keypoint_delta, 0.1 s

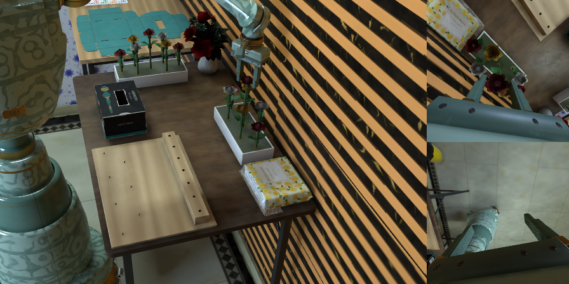R -632 757 746, 0 100 0, -83 0 -55, 110. L 136 804 1319, -1 100 0, -77 0 64, 49. Base. Camera 1040, 2 62 78, 100 -4 0

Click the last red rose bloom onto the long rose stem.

R500500500 L499501499510499493492499509 B500500500
